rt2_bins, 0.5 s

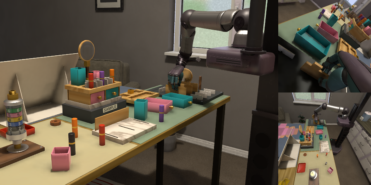R 567 -142 44, -1 3 -100, -21 98 3, 14, tips 15 31 125, 23 60 126, 6 59 126, -10 40 66, -21 39 60. Base. Camera -621 1187 452, 73 -64 -24, -65 -76 1

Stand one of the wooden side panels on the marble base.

0 128 128 127 128 128 128 255 128 133 127 128 123 128 128 124 127 128 128 128 128 128 128 128 128 128
